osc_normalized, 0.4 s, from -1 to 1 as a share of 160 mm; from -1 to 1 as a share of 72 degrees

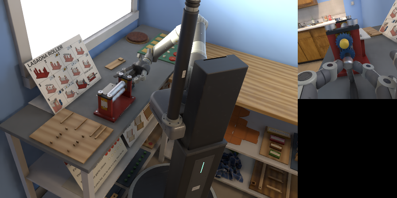R 431 165 937, -64 75 -17, 76 60 -24, 15, tips 0 -20 175, 30 96 176, 0 19 177, -30 103 174. Base. Camera -828 659 1870, 71 -35 -62, -39 -92 8

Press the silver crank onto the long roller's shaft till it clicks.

[0.037, -0.043, -0.003, 0.000, 0.000, 0.000, 0.99, 0.000, 0.000, 0.000, 0.000, 0.000, 0.000, 0.000, 0.000, 0.000, 0.000, 0.000, 0.000, -0.001, 0.000, 0.001]
